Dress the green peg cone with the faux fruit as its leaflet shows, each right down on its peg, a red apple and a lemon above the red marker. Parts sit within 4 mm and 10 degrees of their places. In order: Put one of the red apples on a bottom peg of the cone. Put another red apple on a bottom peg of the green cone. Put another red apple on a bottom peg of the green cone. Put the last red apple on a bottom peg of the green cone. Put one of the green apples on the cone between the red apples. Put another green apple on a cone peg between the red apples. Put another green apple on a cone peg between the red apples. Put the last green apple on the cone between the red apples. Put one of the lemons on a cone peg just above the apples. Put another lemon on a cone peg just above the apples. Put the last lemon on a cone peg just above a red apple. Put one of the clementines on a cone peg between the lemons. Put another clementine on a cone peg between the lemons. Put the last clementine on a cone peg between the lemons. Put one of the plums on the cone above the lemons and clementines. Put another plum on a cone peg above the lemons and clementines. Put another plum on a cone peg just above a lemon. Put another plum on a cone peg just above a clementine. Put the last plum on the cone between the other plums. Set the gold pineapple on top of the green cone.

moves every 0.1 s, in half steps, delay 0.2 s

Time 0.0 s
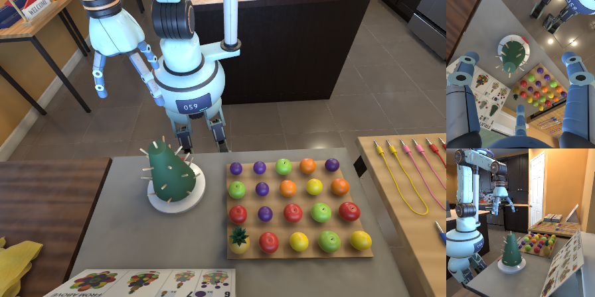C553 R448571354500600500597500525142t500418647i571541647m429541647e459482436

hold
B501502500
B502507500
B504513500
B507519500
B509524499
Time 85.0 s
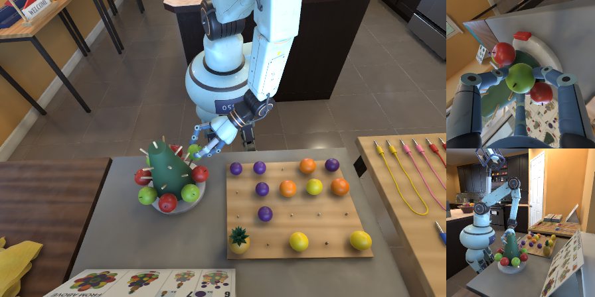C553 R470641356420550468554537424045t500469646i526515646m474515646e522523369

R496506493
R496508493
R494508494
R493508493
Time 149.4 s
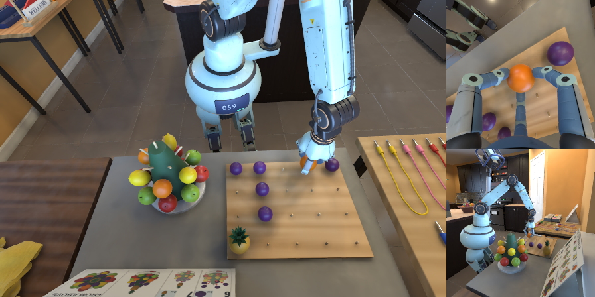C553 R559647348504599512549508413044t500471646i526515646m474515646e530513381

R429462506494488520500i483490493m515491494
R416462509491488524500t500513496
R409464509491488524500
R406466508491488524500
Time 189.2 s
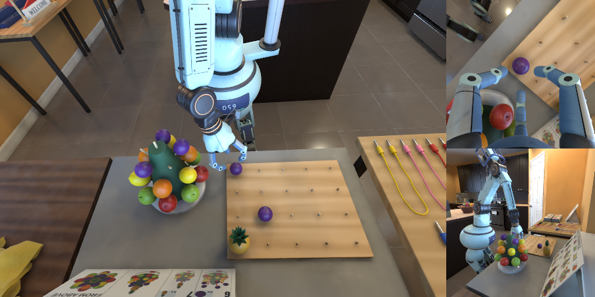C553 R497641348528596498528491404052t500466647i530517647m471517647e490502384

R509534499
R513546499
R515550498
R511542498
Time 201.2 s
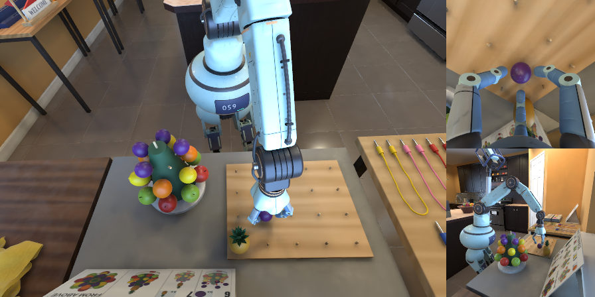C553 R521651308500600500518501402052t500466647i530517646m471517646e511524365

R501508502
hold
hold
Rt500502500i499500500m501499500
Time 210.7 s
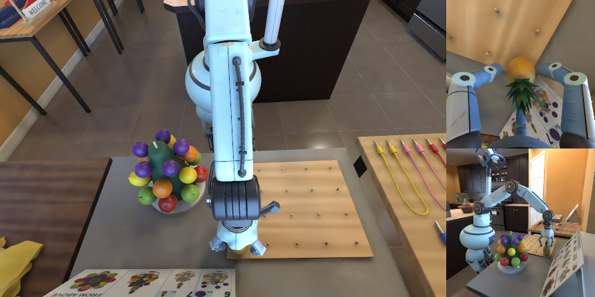C553 R501646288500600500487500401073t500456647i538522647m462522647e500534358

hold
hold
Rt500507500i495497500m505497500
Rt500513500i489494500m510494500
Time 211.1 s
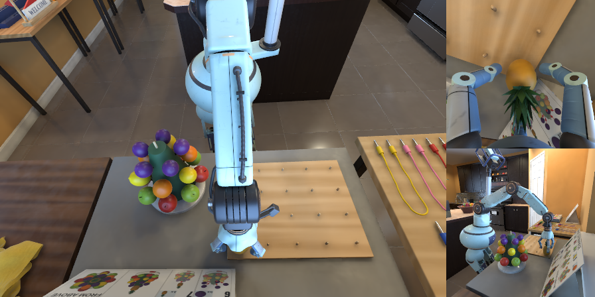C553 R501648288500600500487500401073t500456647i538522647m462522647e500534358

Ri489494500m511494500
Rt500508498i490495498m510494498
Rt500516494i480489492m520488492
Rt500512496i485491495m514492495
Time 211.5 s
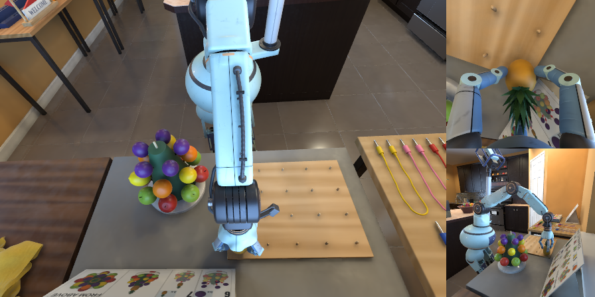C553 R501648288500600500487500401050t500467647i529517647m471516647e500534358

R500496500i485491494m514493495
R500476500t500512496i484490494m515492494
R497450502
R486428511
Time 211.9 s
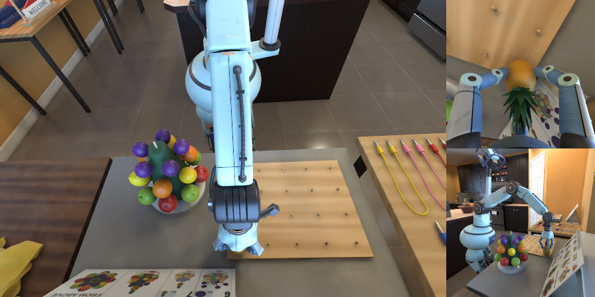C553 R501646288500600500487500401048t500469646i528517646m473516646e500533359

R471418522502500499500
R459410532503500498500
R448414541506500499500t500513496
R442418547i484489494
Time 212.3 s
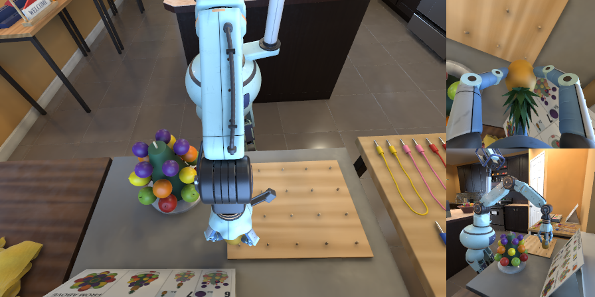C553 R495629292501600500487501401048t500468646i528516646m473516646e497520366

R440422551503500498500
R439424554
R436424556
R437430557
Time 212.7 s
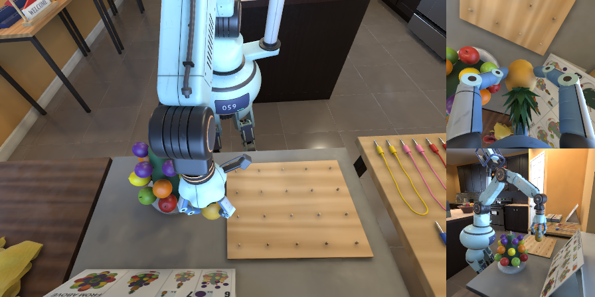C553 R484613302502600502487502401048t500469646i529516646m473516646e493510374

R436432560
R435436566501502502500
R434442568
R431446571500502500500
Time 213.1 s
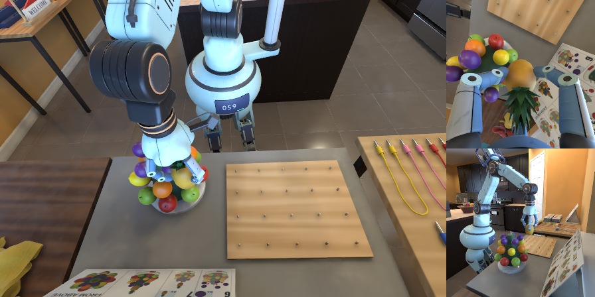C553 R468596317502600502487502401048t500469646i529516646m473516646e488497391

R434454568498502501500
R443464563499502503500
R452476555500504504500
R466496537
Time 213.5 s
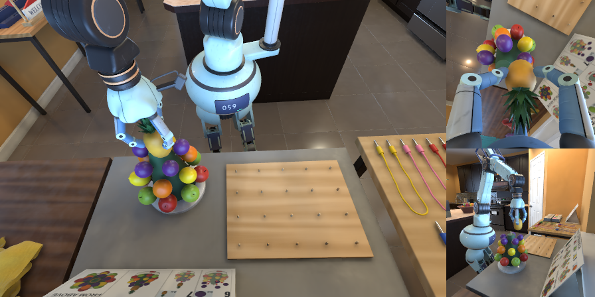C553 R454586332502600500486500401048t500469646i529516646m473516646e487490404

R480512521
R491512508
R497504502
hold
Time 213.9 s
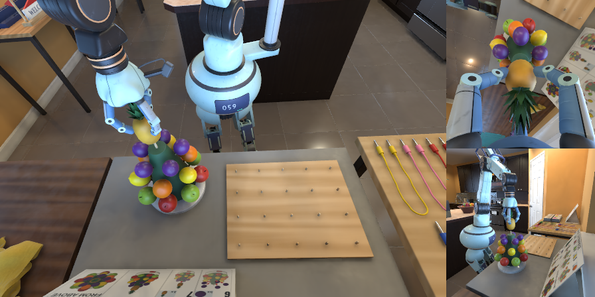C553 R449587338501600500484500401048t500469646i529516646m473516646e487489407

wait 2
R500506500
R503510501
R503510501
R501510502
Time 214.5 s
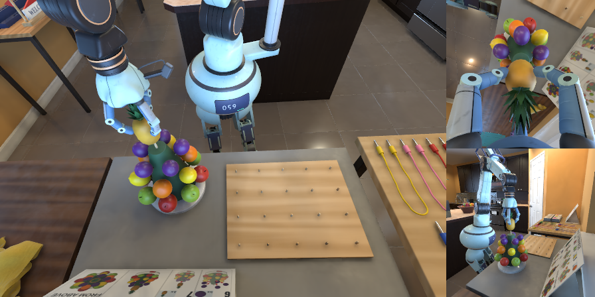C553 R449588338500600501484501401048t500469646i529516646m473516646e486489407

R500512500
R500512500498500501500
R500510500
R500510500
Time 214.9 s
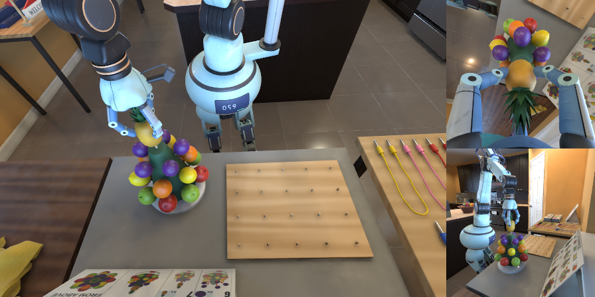C553 R449590338500600500484500401048t500469646i529516646m473516646e486489406

R500510500
R500512500
R501512502
R500510500
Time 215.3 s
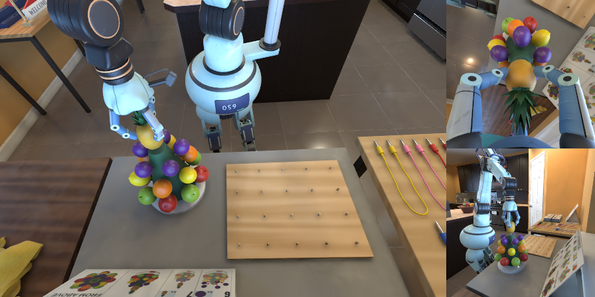C553 R449592338500600500484500401048t500469646i529516646m473516646e486489405

R500510500
R500510500
R500506500
hold
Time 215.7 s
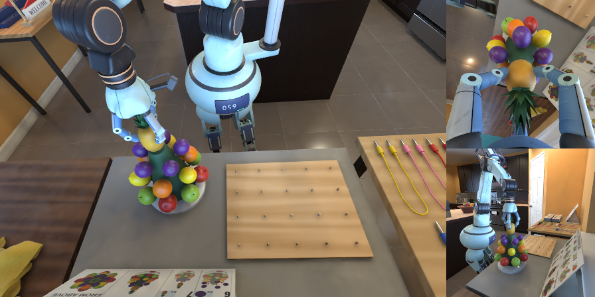C553 R449595338500600500484500401048t500469646i529516646m473516646e485490404

hold
Rt500507498i491493497m508496498
Rt500501500i499499500m501500500
Rt500498500i502501500m498501500
Rt500496500i503502500m497502500
Rt500492500i506504500m493504500
Rt500492500i506504500m493504500
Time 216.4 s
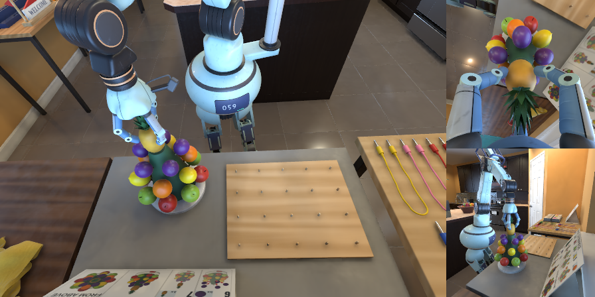C553 R449595338500600500484500401051t500467646i530517647m472517646e485490404

Rt500495500i504502500
hold
R500492500
R500476500
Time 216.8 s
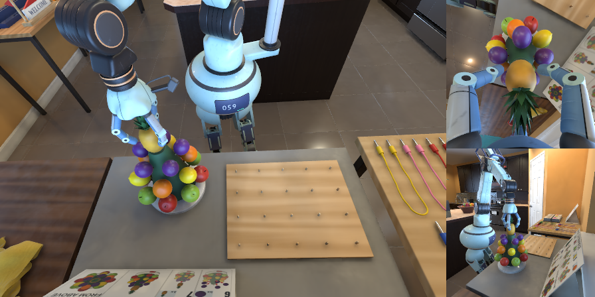C553 R449595338500600500484500401066t500459646i536520646m465521646e485490404

R500456500
R499438498
R500422500
R500410504
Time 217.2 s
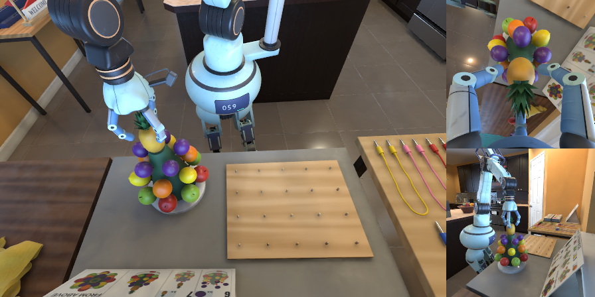C553 R449588338500600500484500401067t500459646i536520646m464521646e487488408

R505408516
R513412529
R520428544
R524448555
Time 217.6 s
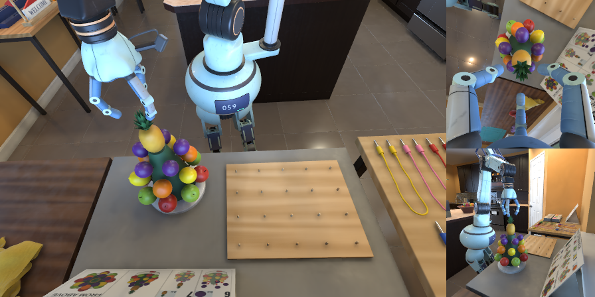C553 R450569340500600500484499401067t500459646i536520646m464521646e491485416

R524470555
R518486541
R511494526
hold
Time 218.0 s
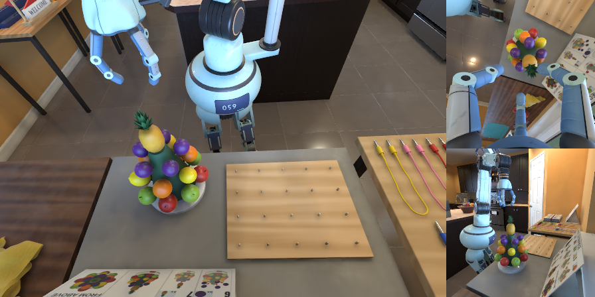C553 R455559351500600499484499401067t500459646i536520646m464521646e496483426

hold
hold
hold
hold
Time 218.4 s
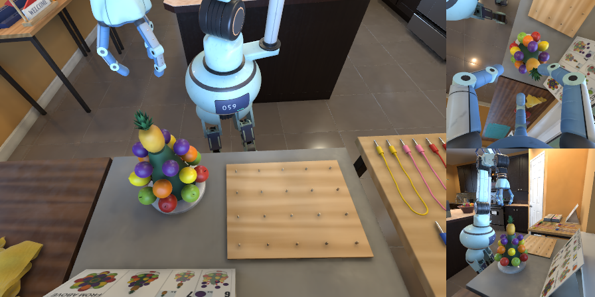C553 R456558354500600500484500401067t500459646i536520646m464521646e498482429

hold
hold
hold
hold
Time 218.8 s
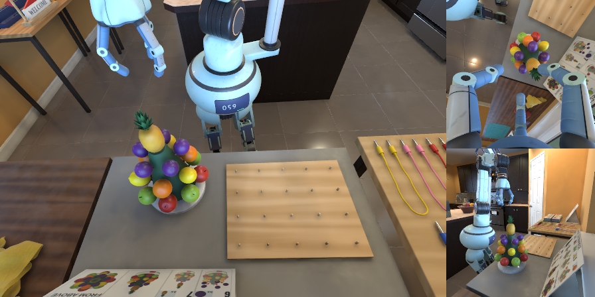C553 R456558354500600500484500401067t500459646i536520646m464521646e498482429

hold
hold
hold
hold
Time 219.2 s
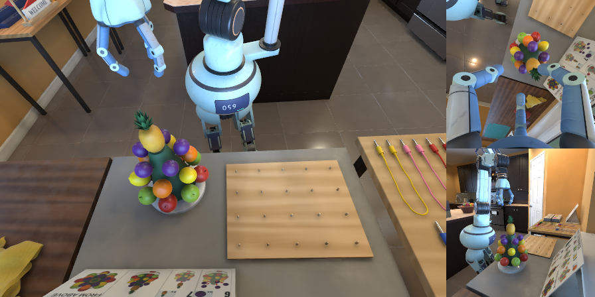C553 R456558354500600500484500401067t500459646i536520646m464521646e498482429

done
